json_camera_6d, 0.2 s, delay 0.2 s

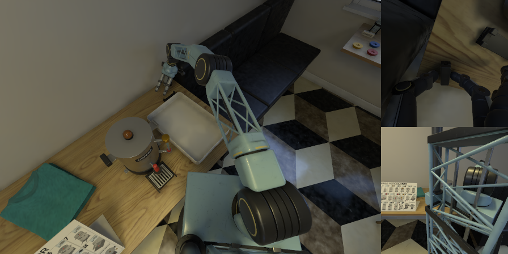R -167 -335 1240, -25 44 86, -36 78 -51, 27, tips 0 -26 175, 30 124 157, 0 24 178, -30 126 156. Base. Camera 924, 0 -51 -86
{"arm": {"position": [-0.167, -0.335, 1.240], "rotation": [0.897, 0.441, 0.038, -0.362, 0.780, -0.510], "gripper": 0.027, "thumb": [0.000, -0.026, 0.175], "index": [0.030, 0.124, 0.157], "middle": [0.000, 0.024, 0.178], "ring": [-0.030, 0.126, 0.156]}, "base": [0.000, 0.000, 0.000]}

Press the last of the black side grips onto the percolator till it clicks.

{"arm": {"position": [-0.168, -0.333, 1.242], "rotation": [0.897, 0.442, 0.036, -0.362, 0.778, -0.513], "gripper": 0.003, "thumb": [0.000, -0.016, 0.173], "index": [0.030, 0.115, 0.164], "middle": [0.000, 0.009, 0.173], "ring": [-0.030, 0.114, 0.165]}, "base": [0.000, 0.000, 0.000]}
